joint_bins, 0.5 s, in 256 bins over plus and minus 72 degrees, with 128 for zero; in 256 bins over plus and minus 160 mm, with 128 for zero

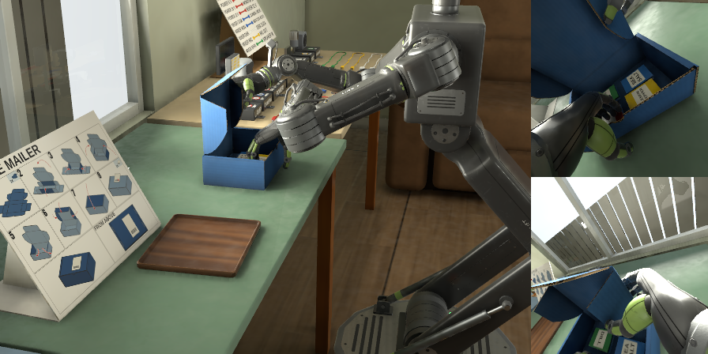R joints 35 33 -31 93 72 -42 48, 580 -84 160, 5 90 -42, 100 -6 0, 60, tips 15 9 124, 21 84 126, 4 84 125, -13 85 122, -27 86 110. L joints 65 26 -88 112 32 -87 86, 439 30 34, -5 0 -100, -100 3 5, 61, tips 15 -9 124, 21 -86 125, 4 -84 125, -13 -84 122, -27 -87 109. Torso joints 356. Base. Camera 54 1815 727, 20 -91 -37, -98 -22 -1

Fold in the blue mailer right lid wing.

129 125 127 127 125 128 130 119 127 132 128 128 121 128 128 122 128 128 119 128 128 118 128 128 128 128 128 128 128 128 170 128 128 128 128 129 129 128 128 128 128 128 128 128 128 128 128 128 128 128
